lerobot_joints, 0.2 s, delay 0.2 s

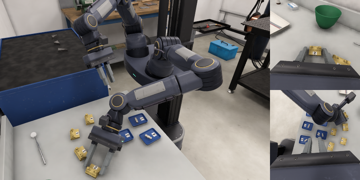R joints -57 65 -18 52 33 67 106, 409 320 176, -16 48 -86, 94 35 2, 20. L joints -103 -63 -113 100 34 -53 90, 548 550 17, 64 51 -57, 63 -78 0, 52. Torso joints 475. Camera 566 900 565, -34 -73 -59, -91 42 0
{"right_j1.pos": -56.7, "right_j2.pos": 65.1, "right_j3.pos": -18.3, "right_j4.pos": 51.8, "right_j5.pos": 32.6, "right_j6.pos": 67.0, "right_j7.pos": 106.0, "right_grip.pos": 18, "left_j1.pos": -102.7, "left_j2.pos": -62.7, "left_j3.pos": -113.2, "left_j4.pos": 99.9, "left_j5.pos": 33.7, "left_j6.pos": -53.0, "left_j7.pos": 89.5, "left_grip.pos": 47, "t1.pos": 474.9}

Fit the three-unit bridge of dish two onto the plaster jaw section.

{"right_j1.pos": -56.7, "right_j2.pos": 65.1, "right_j3.pos": -18.3, "right_j4.pos": 51.8, "right_j5.pos": 32.6, "right_j6.pos": 67.0, "right_j7.pos": 106.0, "right_grip.pos": 18, "left_j1.pos": -102.7, "left_j2.pos": -62.8, "left_j3.pos": -113.2, "left_j4.pos": 100.0, "left_j5.pos": 33.4, "left_j6.pos": -53.0, "left_j7.pos": 89.6, "left_grip.pos": 11, "t1.pos": 474.9}
